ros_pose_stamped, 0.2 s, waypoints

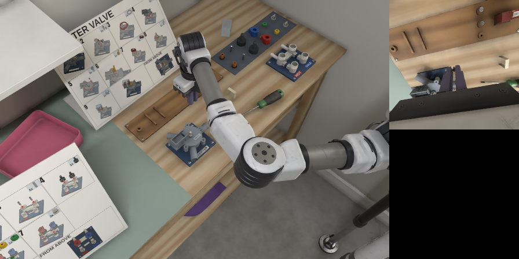R 772 164 88, 0 0 -100, 0 -100 0, 8. Base. Camera 299 631 931, 38 -39 -84, -71 -70 0
pose: {position: {x: 0.7716, y: 0.1641, z: 0.0880}, orientation: {x: -1.000, y: 0.001, z: 0.000, w: 0.001}}
gripper: {position: 0.0078}
base: {forward: 0.0000, left: 0.0000, turn_left: 0.000}

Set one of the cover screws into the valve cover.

pose: {position: {x: 0.7430, y: 0.2103, z: 0.0960}, orientation: {x: -1.000, y: 0.001, z: 0.003, w: 0.001}}
gripper: {position: 0.0000}
